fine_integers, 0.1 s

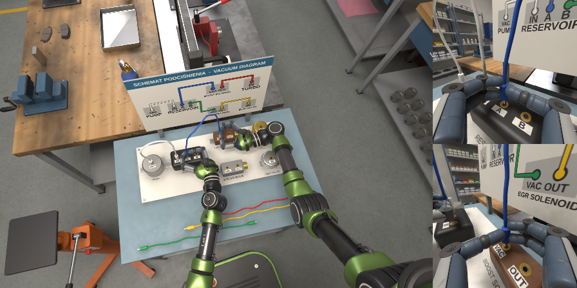R 721 -81 90, 65 75 -11, 76 -64 10, 3, tips 0 -9 126, 12 12 131, -12 12 131. L 670 73 109, 87 48 -6, 48 -87 -10, 3, tips 0 9 126, 12 -11 131, -12 -12 130. Base. Camera 255 85 1075, 39 -13 -91, -31 -95 0
72104,-8145,9016,-18014,-9378,-16890,348,0,-859,12577,1152,1181,13103,-1151,1218,13068,66962,7336,10874,-19858,-4041,-18254,318,0,898,12579,1152,-1079,13098,-1152,-1181,13044,0,0,0

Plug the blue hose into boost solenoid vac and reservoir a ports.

72262,-8043,8422,-18026,-9380,-16881,0,0,950,11172,1152,-703,11794,-1152,-764,11848,67095,7398,10229,-19818,-4036,-18209,0,0,-419,11752,1152,377,12134,-1151,264,12185,5,2,2
